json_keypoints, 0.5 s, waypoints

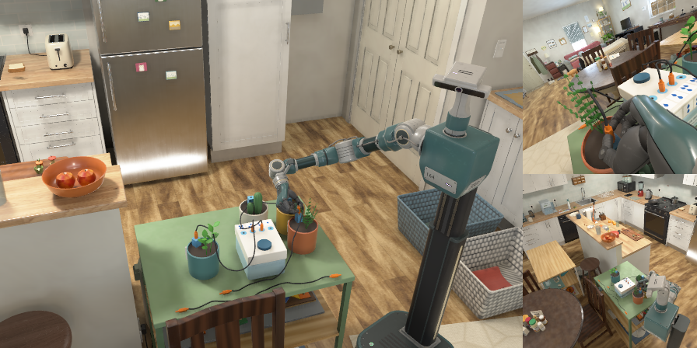R 408 -381 155, -28 80 -53, 93 36 5, 0, tips 20 36 107, 18 58 109, 7 45 63, -10 43 56, -22 42 51. Base. Camera 1555 805 1374, -52 -66 -54, -79 61 2
{"arm": {"points": [442.1, -477.5, 218.4, 398.6, -385.0, 154.8, 417.6, -377.6, 155.8], "thumb": [19.6, 36.3, 106.7], "index": [18.2, 58.5, 108.6], "middle": [6.6, 45.0, 62.5], "ring": [-9.8, 42.9, 55.8], "little": [-21.8, 42.0, 50.8]}, "base": [0.0, 0.0, 0.000]}

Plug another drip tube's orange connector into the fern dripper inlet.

{"arm": {"points": [430.9, -469.5, 222.4, 395.7, -383.0, 146.4, 414.2, -375.7, 148.8], "thumb": [20.8, 63.4, 84.7], "index": [25.3, 29.5, 83.5], "middle": [6.7, 45.0, 62.6], "ring": [-10.5, 43.4, 55.0], "little": [-22.1, 42.0, 50.9]}, "base": [0.1, 0.1, 0.000]}
